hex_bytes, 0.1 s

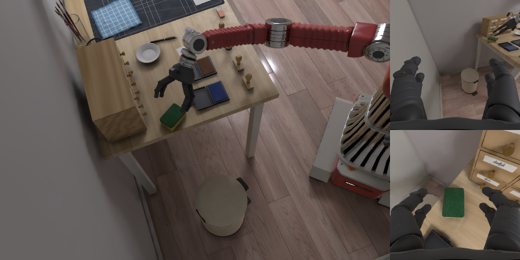R -188 1085 641, -43 65 -63, -82 1 57, 105, tips 18 -61 147, 18 60 146, -18 60 146, -18 -60 146. L 490 932 319, -95 28 -17, -13 14 98, 126, tips 18 74 147, 18 -74 147, -18 -74 147, -18 74 147. Camera 1945, -8 90 43, 100 9 0

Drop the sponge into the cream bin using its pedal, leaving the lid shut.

7D78088257D38108162A8800800800800800800800800800800800800800800800800800800000800800800800800800800800800800800800
